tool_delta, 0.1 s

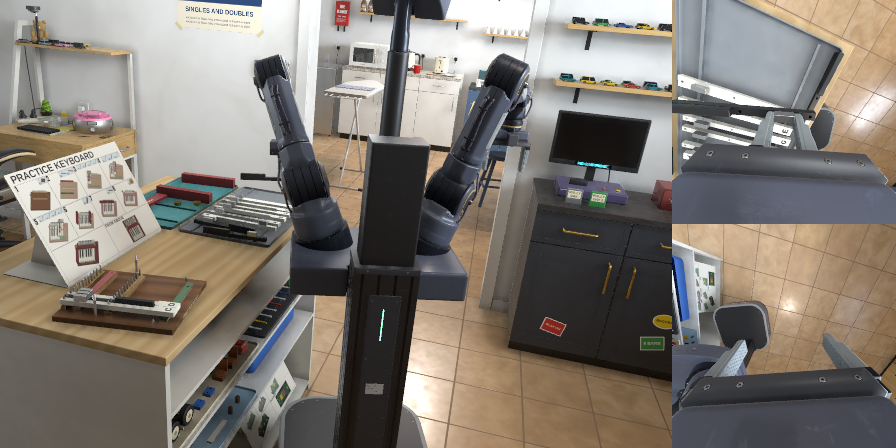R 564 436 1766, 0 100 0, 100 0 6, 110. L -134 568 1956, 4 100 0, 100 -4 -1, 27. Base. Camera 1544, 3 35 93, 100 -8 0

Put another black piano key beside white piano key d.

R500500500500500500500 L446472497500500475473 B500500500
